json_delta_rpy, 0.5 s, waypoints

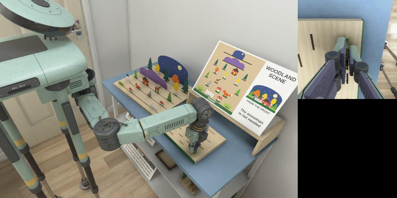R 512 -493 55, 0 0 -100, -100 1 0, 3. Base. Camera 2 -839 824, 46 62 -63, 81 -59 1

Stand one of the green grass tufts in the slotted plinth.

{"arm": {"position": {"x": 0.5, "y": 0.3, "z": -8.8}, "grip": 0.00}, "base": {"forward": -0.1, "left": 0.0, "turn_left": 0.0}}
